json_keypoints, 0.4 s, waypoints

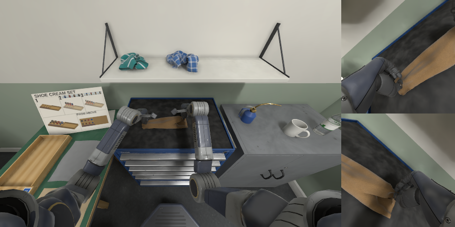R 603 -80 1015, 10 5 -99, 98 14 11, 0, tips 16 44 121, 20 58 125, 5 55 124, -12 53 122, -28 55 109. L 572 155 1002, 8 -5 -100, -100 1 -8, 7, tips 16 -42 120, 21 -60 123, 4 -69 124, -12 -65 122, -28 -67 109. Base. Head 0 46. Camera 115 1 1550, 70 0 -72, 0 -100 0
{"right": {"points": [590.7, -85.8, 1134.6, 592.9, -81.6, 1014.2, 612.6, -78.8, 1016.4], "thumb": [16.2, 43.9, 121.3], "index": [20.3, 57.6, 124.8], "middle": [4.5, 55.2, 123.8], "ring": [-12.4, 52.6, 121.7], "little": [-27.8, 54.6, 109.5]}, "left": {"points": [562.0, 160.8, 1121.8, 558.3, 155.4, 1001.2, 585.5, 155.0, 1003.5], "thumb": [16.2, -42.1, 120.0], "index": [20.9, -60.2, 123.2], "middle": [4.4, -68.6, 123.9], "ring": [-12.3, -65.2, 121.7], "little": [-28.0, -66.8, 109.0]}, "base": [0.0, 0.0, 0.000], "head": [0.002, 0.798]}

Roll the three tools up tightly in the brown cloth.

{"right": {"points": [595.7, -87.9, 1144.3, 601.2, -82.6, 1024.1, 620.8, -79.8, 1026.8], "thumb": [16.3, 51.8, 118.3], "index": [20.0, 49.6, 121.8], "middle": [4.7, 53.1, 122.7], "ring": [-12.4, 52.5, 121.7], "little": [-27.7, 54.5, 109.5]}, "left": {"points": [546.2, 159.9, 1132.4, 542.7, 151.9, 1010.3, 589.9, 150.8, 1018.5], "thumb": [15.2, -25.3, 124.1], "index": [20.9, -68.3, 125.2], "middle": [4.4, -68.5, 125.2], "ring": [-12.3, -68.7, 121.7], "little": [-27.9, -71.3, 109.0]}, "base": [-0.1, 0.0, 0.000]}
